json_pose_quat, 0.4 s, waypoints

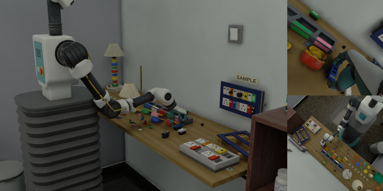R 594 -206 29, 0 0 -100, 100 -5 0, 46, tips 15 15 124, 23 76 125, 7 76 126, -10 40 66, -21 39 60. Base. Camera -479 -1541 682, 51 81 -27, 84 -54 -1
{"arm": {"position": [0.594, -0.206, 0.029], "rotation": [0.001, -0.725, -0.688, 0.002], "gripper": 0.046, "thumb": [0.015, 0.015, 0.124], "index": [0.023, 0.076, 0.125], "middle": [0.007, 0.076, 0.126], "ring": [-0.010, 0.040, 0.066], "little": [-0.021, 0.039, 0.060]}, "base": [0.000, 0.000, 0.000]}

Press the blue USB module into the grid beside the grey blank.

{"arm": {"position": [0.594, -0.206, 0.034], "rotation": [0.000, -0.725, -0.688, 0.001], "gripper": 0.029, "thumb": [0.016, 0.035, 0.121], "index": [0.022, 0.068, 0.124], "middle": [0.006, 0.069, 0.124], "ring": [-0.010, 0.040, 0.063], "little": [-0.020, 0.039, 0.057]}, "base": [0.000, -0.001, 0.000]}
